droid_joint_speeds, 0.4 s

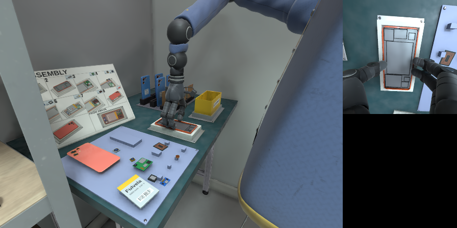R joints 116 28 -123 133 -60 3 86, 541 -95 40, 0 1 -100, -23 97 1, 61, tips 0 -43 170, 15 41 171, -15 41 171. Torso joints 696. Camera 96 413 366, 63 -67 -39, -73 -68 1

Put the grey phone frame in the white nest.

[0.02, 0.00, 0.02, 0.01, -0.01, 0.03, 0.01, 0.56, 0.000, -0.010, 0.009, 0.000, 0.005, 0.008, 0.000, 0.005, 0.008, 0.000]
